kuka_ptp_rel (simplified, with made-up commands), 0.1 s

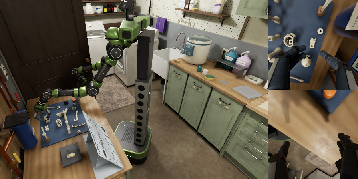R joints -25 41 39 18 -116 28, 559 39 87, 0 0 -100, 100 0 0, 126, tips 0 -75 146, 12 74 147, -12 74 147. L joints 32 27 71 -17 -56 -156, 599 585 139, 5 6 -100, 61 79 8, 37, tips 0 27 145, 12 -27 147, -12 -27 147. Torso joints 705. Base. Camera -373 1270 1069, 23 -80 -55, -96 -28 2

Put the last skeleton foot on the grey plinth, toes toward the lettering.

R: PTP_REL {A1 0.00, A2 -0.07, A3 0.14, A4 0.01, A5 -0.06, A6 0.02}
L: PTP_REL {A1 -0.12, A2 0.28, A3 -2.10, A4 -0.18, A5 1.83, A6 0.18}
L: GRIP(37.4)
